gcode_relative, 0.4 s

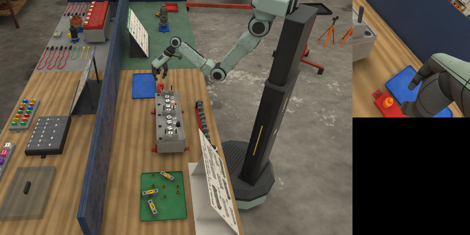R 606 239 123, -1 1 -100, 49 87 0, 17, tips 19 31 149, 21 81 150, 8 52 90, -13 48 79. Base. Camera -453 1496 1247, 44 -60 -67, -80 -60 2

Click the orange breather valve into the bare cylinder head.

G91 G1 X1.1 Y-3.1 Z-27.3 A-0.1 B0.0 C-0.7 S16.3
